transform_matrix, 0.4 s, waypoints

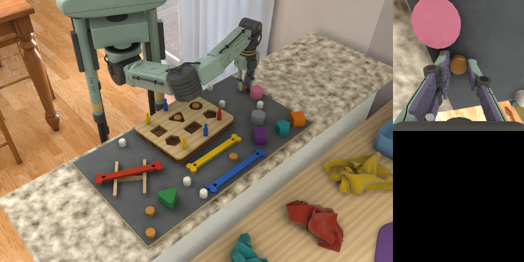R 332 450 38, 0 0 -100, 19 -98 0, 25. Base. Camera 1500 -88 954, -71 20 -68, 28 96 0
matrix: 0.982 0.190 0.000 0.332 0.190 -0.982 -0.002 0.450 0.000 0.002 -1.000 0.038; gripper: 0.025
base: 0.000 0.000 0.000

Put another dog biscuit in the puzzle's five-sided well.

matrix: 0.982 0.190 -0.001 0.334 0.190 -0.982 -0.004 0.447 -0.002 0.004 -1.000 0.069; gripper: 0.022
